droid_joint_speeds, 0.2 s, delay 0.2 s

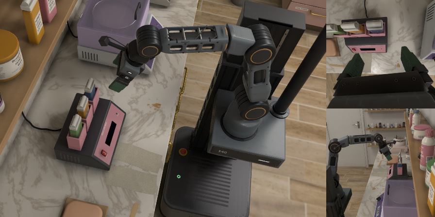R joints 72 8 84 -6 61 12, 203 -482 1149, 6 -46 -89, -99 -13 0, 94. Torso joints 423. Camera 961 -301 2097, -58 -1 -82, -18 98 12

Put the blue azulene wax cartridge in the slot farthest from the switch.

[0.00, 0.00, 0.00, 0.00, 0.00, 0.00, 0.00, 0.000]
